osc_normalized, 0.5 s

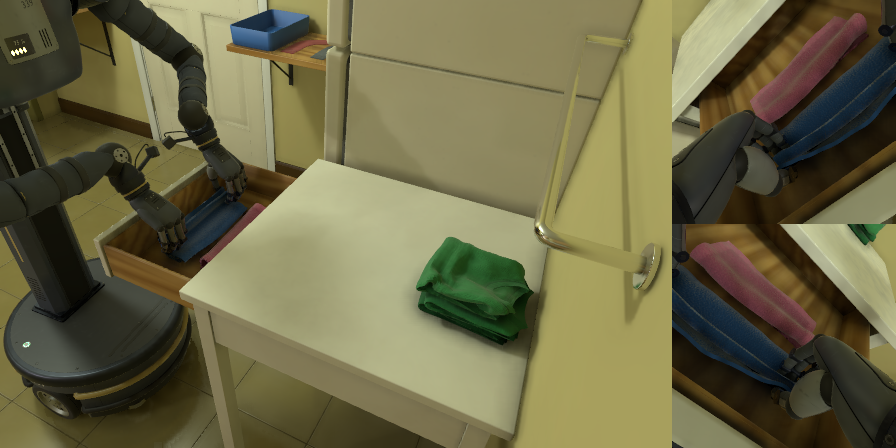R 411 -39 713, -8 -1 -100, 100 3 -8, 11, tips 16 35 124, 21 60 125, 4 61 125, -12 60 122, -27 61 109. L 426 168 711, -8 1 -100, -98 18 8, 16, tips 15 -32 124, 21 -63 125, 4 -63 125, -12 -62 122, -28 -65 109. Base. Camera 1050 -684 1422, -27 74 -61, 93 36 4

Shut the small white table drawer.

[-0.027, -0.001, 0.009, 0.003, 0.029, -0.001, 0.30, -0.002, -0.035, 0.001, 0.000, 0.031, -0.001, 0.000, 0.037, -0.001, 0.000, 0.037, 0.000, -0.001, 0.065, 0.000, -0.028, 0.010, 0.011, 0.010, 0.017, 0.000, 0.30, 0.000, 0.023, 0.000, 0.000, -0.026, 0.000, 0.000, -0.022, -0.003, 0.000, -0.035, 0.000, -0.002, -0.036, 0.000, 0.000, 0.000, 0.000]
